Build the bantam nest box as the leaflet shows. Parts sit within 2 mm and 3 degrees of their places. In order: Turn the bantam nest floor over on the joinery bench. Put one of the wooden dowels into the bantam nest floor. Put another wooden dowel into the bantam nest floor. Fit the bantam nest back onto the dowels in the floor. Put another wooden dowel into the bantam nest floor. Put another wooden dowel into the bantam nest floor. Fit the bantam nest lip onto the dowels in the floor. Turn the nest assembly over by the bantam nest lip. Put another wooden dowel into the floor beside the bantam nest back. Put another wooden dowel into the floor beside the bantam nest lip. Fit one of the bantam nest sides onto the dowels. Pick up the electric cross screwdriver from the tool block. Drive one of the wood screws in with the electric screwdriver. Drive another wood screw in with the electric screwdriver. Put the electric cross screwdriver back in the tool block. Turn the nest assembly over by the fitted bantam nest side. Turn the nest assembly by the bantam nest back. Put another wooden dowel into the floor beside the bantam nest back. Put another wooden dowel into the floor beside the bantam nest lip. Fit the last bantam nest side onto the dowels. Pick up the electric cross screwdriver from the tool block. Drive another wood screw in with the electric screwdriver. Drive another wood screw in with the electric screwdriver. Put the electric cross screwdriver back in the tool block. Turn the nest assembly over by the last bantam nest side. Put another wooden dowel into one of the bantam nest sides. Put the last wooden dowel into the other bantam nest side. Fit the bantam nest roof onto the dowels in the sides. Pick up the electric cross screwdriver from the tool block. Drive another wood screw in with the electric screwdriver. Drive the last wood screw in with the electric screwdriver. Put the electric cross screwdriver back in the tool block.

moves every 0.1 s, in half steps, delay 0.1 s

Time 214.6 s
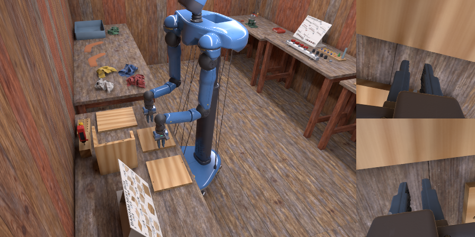C536 R453811662500600500405499468020e500757728 L477811589500600500595500532020e547758626

R500500500 L500500500
hold
hold
hold
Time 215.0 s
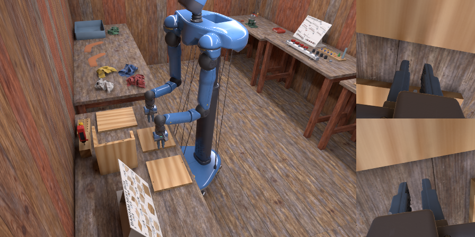C536 R453811662500600500405500469020e500757728 L477811589500600500595500531020e547758626

hold
L499498502
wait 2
L500500500
hold
R501512496500500500540 L499512504500500500540
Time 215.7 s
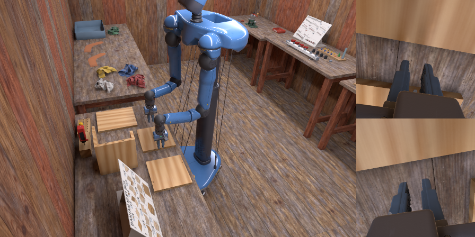C536 R453811662500600500405500469020e500757727 L477811589500600500595500531020e547758626

R503534491500500500540 L497534508500500500540
R502546488500500500540 L497546509500500500540
R501544492500502500540 L497546508499500502540
R503532492500500500540 L497534508499500502540
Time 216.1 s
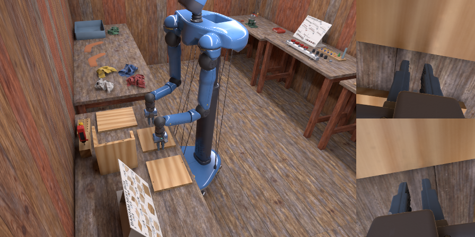C536 R454817661500600500405500469020e499757727 L476817590500600500595499531020e547758626

R506516489500500500540 L496518511500500500540
R507504486500500500536 L495504515500500500534
R505500485 L496498518
R505498487 L497498516
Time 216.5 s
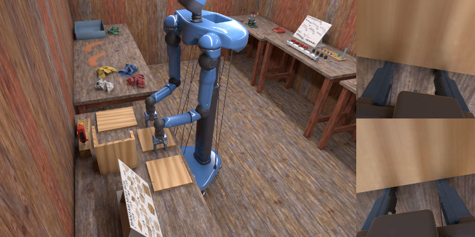C536 R455822659500600501405500469075e498757725 L476822592500600499595500531060e548758626

R503498484
hold
hold
hold
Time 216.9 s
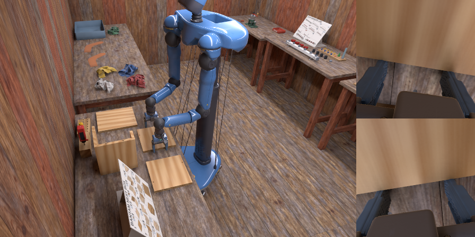C536 R455822659500600502405501469080e497757725 L475822592500600498595500531079e548758626

hold
R501472484 L497474516
R499446485 L495448515
R489430483494500504500 L485436514504500506500
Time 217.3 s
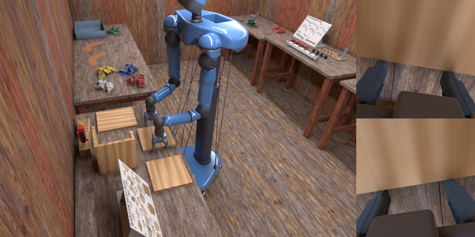C536 R455817659500600503405501469080e498758725 L475816593501600498595500531079e548758626

R479428482493502508500 L475436512505502510500
R465424479492502512500 L459434509506502515500
R451420477492502518500 L442434508504502520500
R446418477493502521500 L434434507503504522500
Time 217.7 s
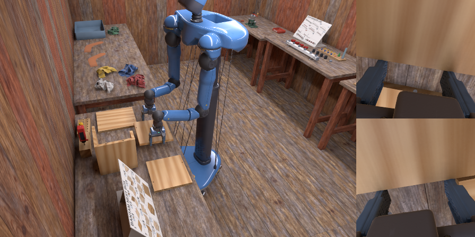C536 R447801658490599502405491470080e496758723 L467802592491600497595510530079e545758625

R444416479493502521500 L432432506505504523500
R444416479492502523500 L434430507504504525500
R448420480492502523500 L436432508502504524500
R454426480494502519500 L442438510504504520500
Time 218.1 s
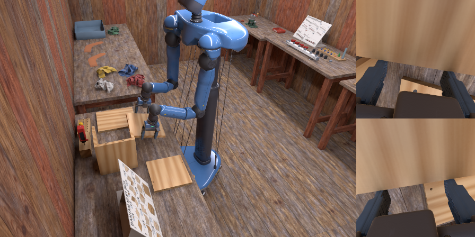C536 R436787657475597501407477471080e493758719 L455790590476597496593524529079e540757623

R460436480492500516500 L450446510504504518500
R469448481493500514500 L458456511505504516500
R478460484494500511500 L468466512504504512500
R491476484 L480478514
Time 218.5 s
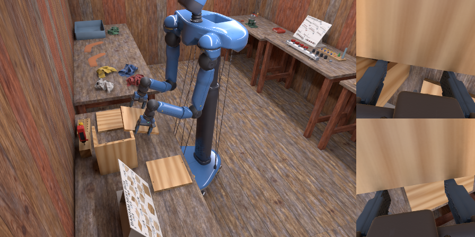C536 R427774656464593501410465472080e489757713 L445779589465593495589535528079e533756620

R498488487 L490490516505504504500
R503494486
L499496516
L499494516
R503488486e499492497 L497488516e500492500
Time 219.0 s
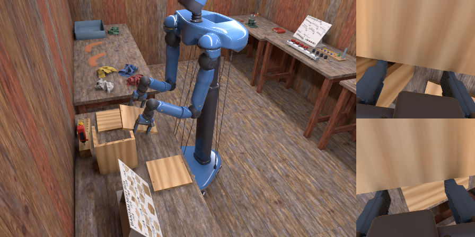C536 R426773656463593501411465472080e489757712 L444779589464593496589536528079e533756620

R503474486e499478497 L497476516e500478500
R503460486e499464497 L497460516e500464500
R505448487e498458495 L499448516e498458499
R505442487e496458492 L499444516e496458499
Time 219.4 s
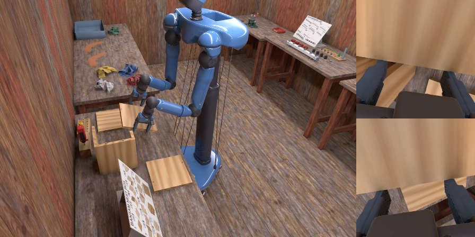C536 R426767656463593501411465472080e489750712 L444772589464593496589536527079e532749620

R505448487e498460495 L499450516e498460499
R503456486e499460497 L497456516e500460500
R503456486e499460497 L497456516e500460500
R503456486e499460497 L497458516e500460500
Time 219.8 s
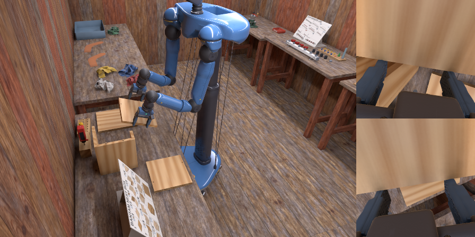C536 R426758656463593501411465472080e488744712 L444763589464593496589536528079e532742620

R503454486e499460497 L497456516e500460500
R505456487e499460497 L497458516e500460500
R505458487e500460500 L497458516e502460501
R503466486e503460503 L499466516e505460504
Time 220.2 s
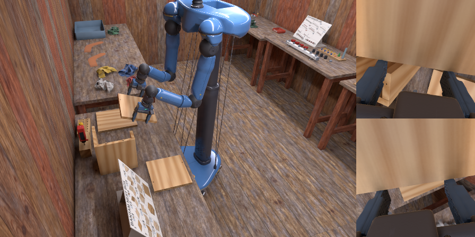C536 R426749656463593501411465472080e488735712 L444754589464593496589536528079e532733620

R503480486e503472503 L497480516e505472504
hold
hold
hold
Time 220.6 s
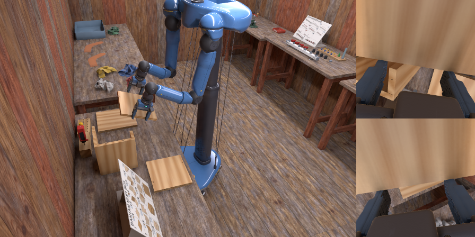C536 R426745656463593501411465472080e489729713 L444750589464593496589536528079e533728620

hold
hold
B500501500
B501506498
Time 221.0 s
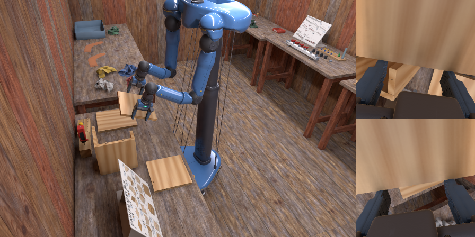C536 R426745656463593501411465472080e489729712 L444750589464593496589536527079e533728620

R505494485 B503515495
B506525492
B508534490
B509541488
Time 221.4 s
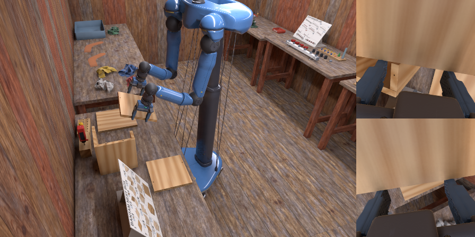C536 R429745650463593501410465475080e493729704 L445750582464593496590536525079e535728610

B511548485
L500496513 B512554483
B513558481
B514561481
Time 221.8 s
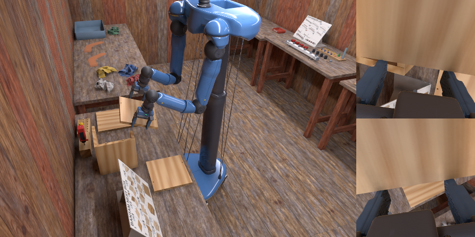C536 R434745634463593503409465478080e499729689 L447750566464593498591536522079e537728594

B515563480
B514563480
B514563480
B514561481
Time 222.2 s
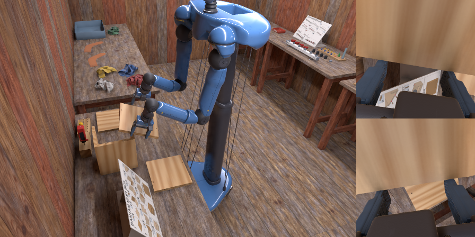C536 R440745610463593506408465485080e510729658 L449750541464593501592536515079e541728560

B514558481
B512553483
B510547485
B509540487
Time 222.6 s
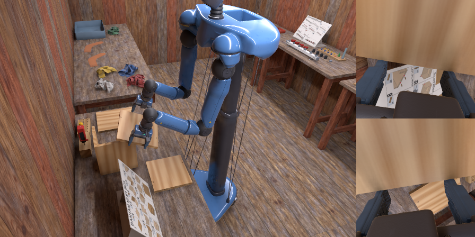C536 R444745591464593508407465490080e516729636 L449750522464593503593536510079e542728537

B507533489
B505525492
B503516495
hold
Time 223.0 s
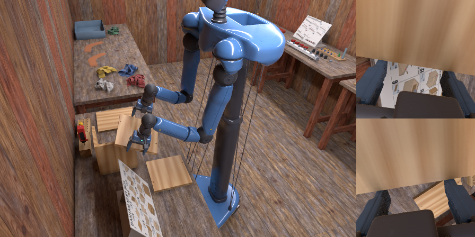C536 R445745582464593509407465492080e518729625 L448750513464593504593536508079e542728525

hold
hold
hold
hold
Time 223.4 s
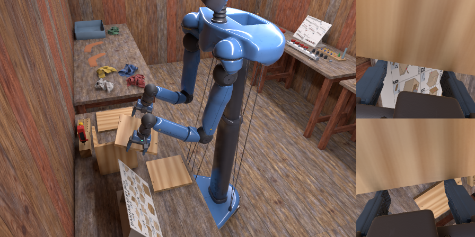C536 R445745584464593509407465492080e518729625 L448750515464593503593536508079e542728525

hold
B500500500
hold
hold
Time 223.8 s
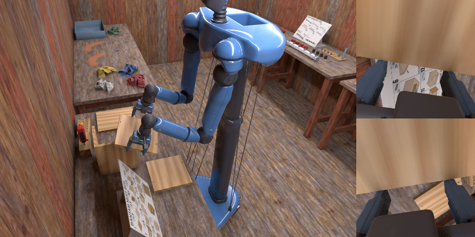C536 R445745583464593509407465492080e518729625 L448750513464593504593536508079e542728525

hold
hold
hold
hold
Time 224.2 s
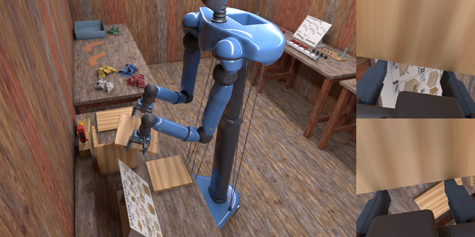C536 R445745583464593509407465492080e518729625 L448750514464593503593536508079e541728526

hold
R475496493494496495500 L485498524506500497500
R447496502493492491500 L468500535505496491500
R428500510493488487500 L455500543506492487500
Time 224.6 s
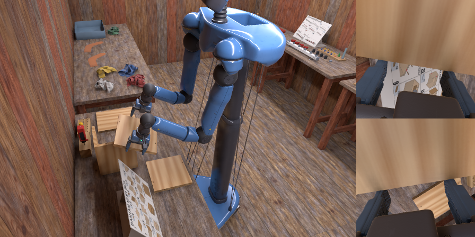C536 R440745585467594508406468490080e515728623 L445751516467594503594532510079e537727525

R418504515494488483500 L448500550506490485500
R413506520494488481500 L443498554504490482500
R413506520494488483500 L443496556504490482500
R413506520494488483500 L443494558504490484500
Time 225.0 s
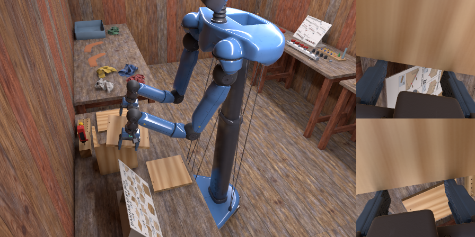C536 R423747591478597505404480481080e503726620 L435752522479598500596521519080e525723526

R415506520492488481500 L443494558506488485500
R417506521492488481500 L443494560506488485500
R419506519494488483500 L441492558504490484500
R428508514496490485500 L448494552503490488500
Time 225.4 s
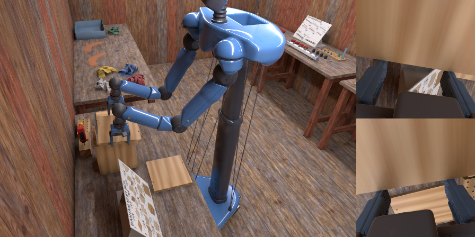C536 R402750599493600503405494470080e479716618 L422752532495600498595505529080e503710531

R445510508495492487500 L457496545505492491500
R470518499495496491500 L474508533
R491524491 L487518523506500501500
R504516486 L496512518
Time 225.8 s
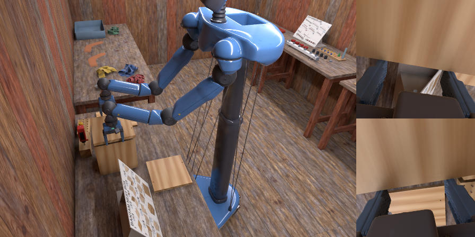C536 R393754602500600502406501466080e470710618 L416755537501600498594499534080e495703533

L498498516
hold
R504498486
hold
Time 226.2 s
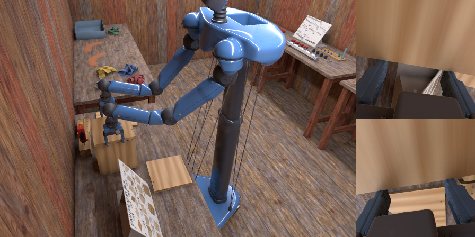C536 R393756602499600502406500466080e470710619 L416756537501600499594500534080e495703533

hold
hold
R505498489494502499500 L494494517504502502500
R503504492492504499500 L490496521502504504500
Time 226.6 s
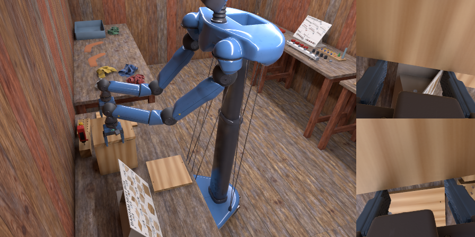C536 R393756602499600502406500466080e470710619 L416757537501600498594500534080e495703533

R503506492492504499500 L489494523
R503502490 L494494521502502502500
hold
L496494516
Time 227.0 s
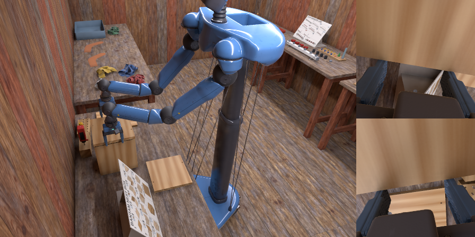C536 R392757604499600501406499467080e470710620 L414757538501600496594501533080e494702534

hold
hold
hold
hold
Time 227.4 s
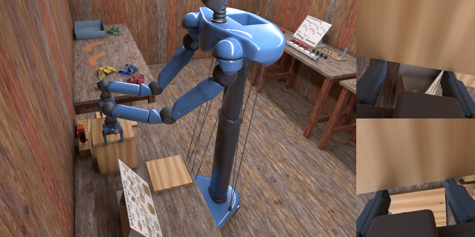C536 R392757603499600501406499467080e470710620 L415757538501600496594501533080e494702534

R506498487
R508498487
R508500485 L498496516
R506502485 L498498516
R506504485 L496500516
